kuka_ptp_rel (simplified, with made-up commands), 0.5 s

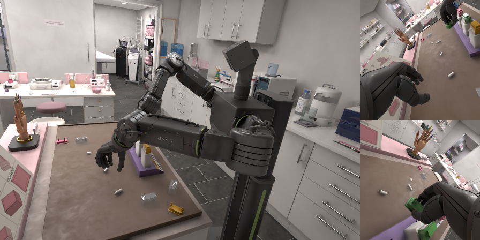R joints 127 13 -130 105 87 -74 124, 525 -80 1012, 1 0 -100, 77 -64 1, 18, tips 13 25 104, 17 56 105, 3 56 105, -11 54 102, -23 53 92. L joints 116 57 -114 96 110 -51 -11, 563 228 1052, 0 0 -100, -71 70 0, 30, tips 13 -18 104, 17 -61 105, 3 -61 105, -11 -61 102, -24 -63 92. Torso joints 704. Base. Camera 501 832 1452, -21 -91 -35, -98 18 10

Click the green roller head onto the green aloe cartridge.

R: PTP_REL {A1 3.12, A2 10.66, A3 -1.66, A4 11.74, A5 -10.80, A6 9.61, A7 -12.70}
R: GRIP(3.3)
R: SET_thumb({thumb_x -1.1, thumb_y -0.5, thumb_z 0.4})
R: SET_ring({ring_x 0.7, ring_y -0.9, ring_z -0.2})
L: GRIP(30.3)
